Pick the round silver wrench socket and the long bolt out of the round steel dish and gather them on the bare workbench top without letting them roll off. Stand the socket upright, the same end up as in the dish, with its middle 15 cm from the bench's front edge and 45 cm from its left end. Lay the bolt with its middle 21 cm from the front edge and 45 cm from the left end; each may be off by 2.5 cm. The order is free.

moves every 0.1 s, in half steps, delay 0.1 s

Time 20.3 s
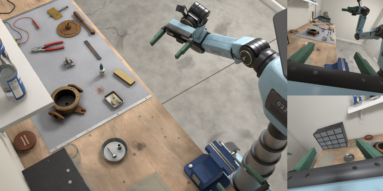C555 R521744474436516425426513566110e570803544 L577773363448512584585498553110e667808325

hold
R495508494502500499500
R488520486505502496490
R476538473508504491500
R466556458514506485489
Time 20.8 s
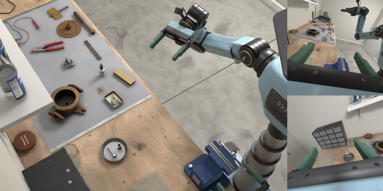C555 R520746472435519426427513567100e570803544 L577773363448512584585498553110e667808325

R458570449517508483500
R456576446517510483489
R454578444517508480500
R454578444517508480489
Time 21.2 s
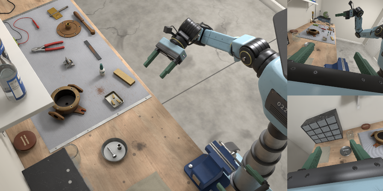C555 R511762460435536433433513573078e568795547 L577773363448512584585498553110e667808325

R459570453515508484500
R471554467512506487500
R476544476509506489500e476450494
R476540478508506491490e467516465
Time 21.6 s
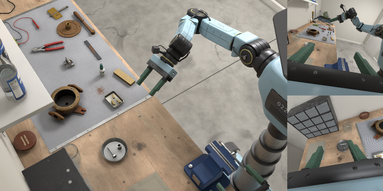C555 R503775451436550442438512578067e562777549 L577773363448512584585498553110e667808325

R470552468511506488500e455562439
R462568456515506484489
R460580450518508481500
R460584450518508481492
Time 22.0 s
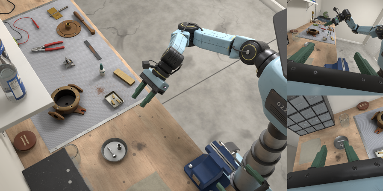C555 R496788443440562450443511582046e553786537 L577773364448512584585498553110e667808325

R461586455518508481500
R462588459518510481500
R463590460518510481500
R464592465517510480500
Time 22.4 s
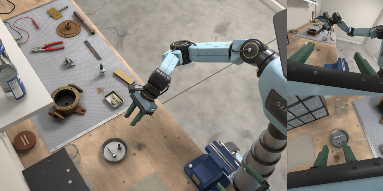C555 R488808433447576463450506586038e546795518 L577773363448512584585498553110e667808325

R468592472516508481500
R472592479515508484500
R478576487514508488500
R486554493509506489500
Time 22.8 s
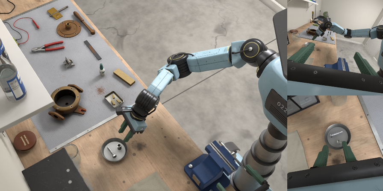C555 R481827427456587477456502590038e543799502 L577773363448512584585498553110e667808325

R492530499505504493500
hold
R501502502
hold
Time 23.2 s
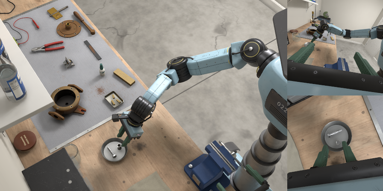C555 R480833426459589481458500591038e543800497 L577773363448512584585498553110e667808325

hold
R496508501
R493518504
R491534505
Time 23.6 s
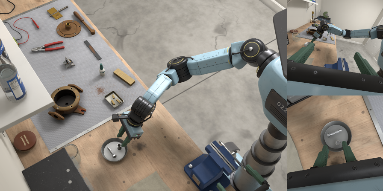C555 R480834427459589481458500591038e543801498 L577773363448512584585498553110e667808325

R489548502
R487550500
R489544499
R493534498
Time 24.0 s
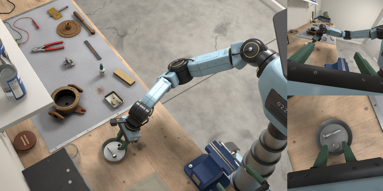C555 R477843427459589481458500591038e545803497 L577773363448512584585498553110e667808325

R495526497
R496514498
hold
hold
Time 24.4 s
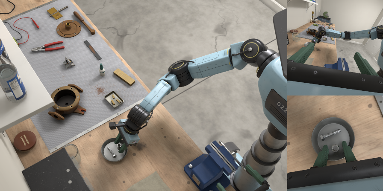C555 R476849427459589481458500591038e545805495 L577773363448512584585498553110e667808325

R500500500500500500462
hold
hold
hold
hold
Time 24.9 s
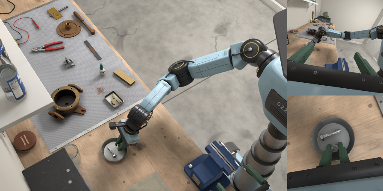C555 R476849427459589481458500591018e545805495 L577773363448512584585498553110e667808325

R500494500
R500484500
R501470502
R503460503
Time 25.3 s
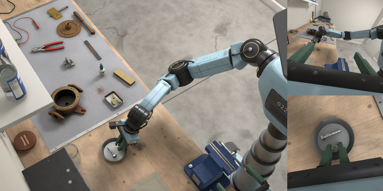C555 R476847427459589481458500591018e545804495 L577773363448512584585498553110e667808325

R505462503
R507470505
R504482505
hold
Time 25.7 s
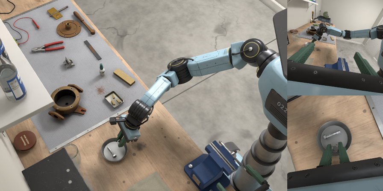C555 R477839427459589481458500591018e544802497 L577773363448512584585498553110e667808325

hold
R503500500
R514500507
R527500519
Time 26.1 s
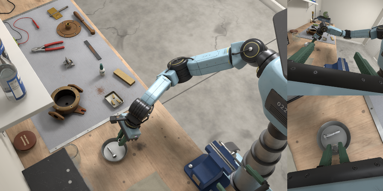C555 R478839428459589481458500591018e544801498 L577773363448512584585498553110e667808325

R549498535
R565498547
R577498555
R582502558
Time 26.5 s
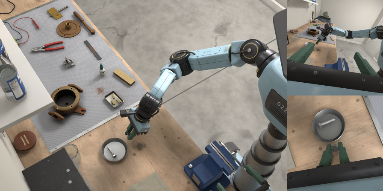C555 R489838436458589481458500591018e547803509 L577773363448512584585498553110e667808325

R578518554
R566534546
R542544530
R519544513
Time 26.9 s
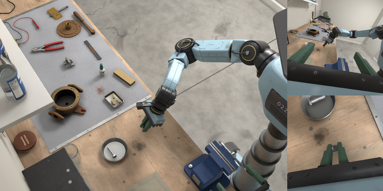C555 R504843447458589481458500591015e553801526 L577773363448512584585498553110e667808325

R505538503
R501526502
R500514500
R500504500
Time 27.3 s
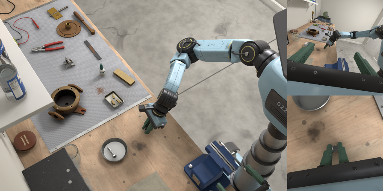C555 R505850448459589481458500591016e556803528 L577773363448512584585498553110e667808325

hold
hold
R500502500
R500502500500500500516
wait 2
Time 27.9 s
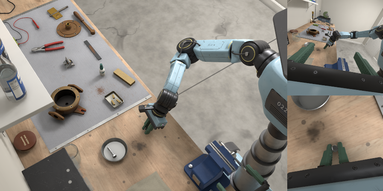C555 R505850448459589481458500591018e556803528 L577773363448512584585498553110e667808325

hold
hold
hold
R500484500
R499464498
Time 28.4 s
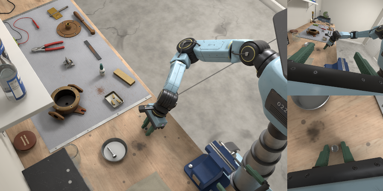C555 R505850448459589481458500591032e556803528 L577773363448512584585498553110e667808325

R487442491500496500500
R469436476500492500508
R442456457500490500500
R422486446500488500514
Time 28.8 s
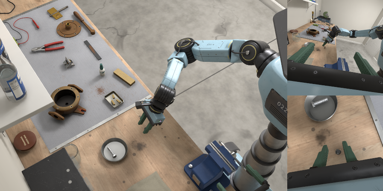C555 R500838444459589479454500589040e553801525 L577773363448512584585498553110e667808325

R412500438498486501500
R412504438498486501511
R415506441500488503500
R422506446500490503500
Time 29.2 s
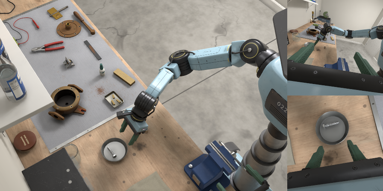C555 R482838431462589475446501584064e546802508 L577773363448512584585498553110e667808325

R439504457
R461502473501496502500
R480502489
R492500497498500501500
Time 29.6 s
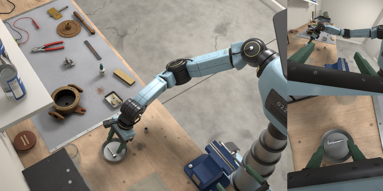C555 R471839423463589474442500581064e542799493 L577773363448512584585498553110e667808325

hold
hold
R496516498
R492530497500502500500
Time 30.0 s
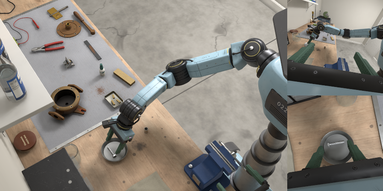C555 R470839423462589473442500581064e542799492 L577773363448512584585498553110e667808325

R492540494
R490542495500502500500
R492536497
R495526497
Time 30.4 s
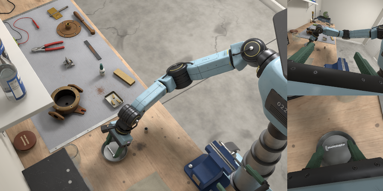C555 R468847422462589474443500582064e543800489 L577773363448512584585498553110e667808325

R497514497
hold
R500500500
hold
R500500500500500500460
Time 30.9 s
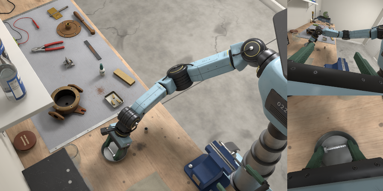C555 R468850421462589474443500582064e543801487 L577773363448512584585498553110e667808325

R500500500500500500460
R500500500500500500460
R500500500500500500490
R500498500500500500490
R500490500500500500490
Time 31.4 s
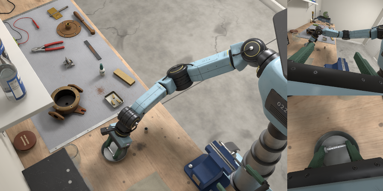C555 R468850421462589474443500582056e543801487 L577773363448512584585498553110e667808325

R500478500
R501466502
R504460505
R504464505
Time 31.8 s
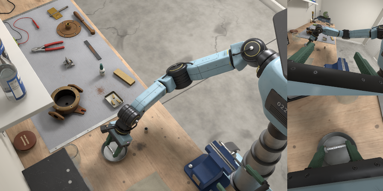C555 R468845421462589474443500582056e542800488 L577773363448512584585498553110e667808325

R505476503
R504488502
hold
hold
